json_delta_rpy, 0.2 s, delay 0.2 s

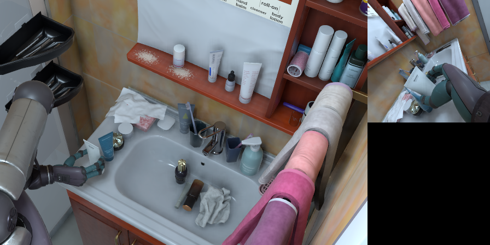R 397 275 232, 90 35 -26, 37 -93 6, 45, tips 15 17 124, 24 77 125, 6 76 125, -10 43 56, -22 42 51. Camera 113 -543 1542, 37 47 -80, 82 -57 4

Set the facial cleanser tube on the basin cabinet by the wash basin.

{"arm": {"position": {"x": -2.9, "y": 0.0, "z": -3.7}, "rotation": {"roll": 0.3, "pitch": 0.2, "yaw": 0.8}, "grip": 0.32}}
